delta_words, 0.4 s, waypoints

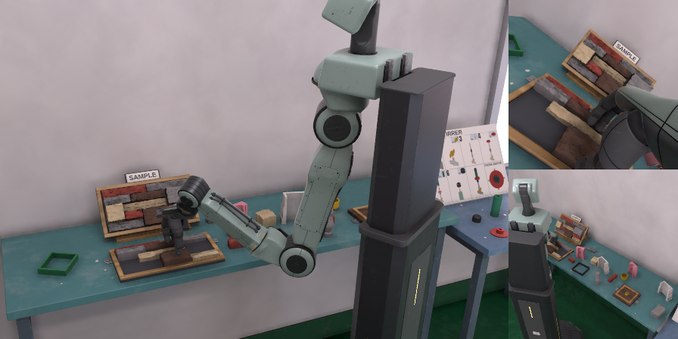R -225 928 1591, -2 100 1, -41 -2 91, 59, tips 20 15 149, 31 93 150, 8 93 150, -14 51 68. Base. Camera 1802, 1 39 92, 100 -2 0

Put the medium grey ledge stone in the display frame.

R right 18 up 69 away 49 tipaway 5 ccw 1 tipleft 9 open 9t500498500i500506500m500506500r500497511
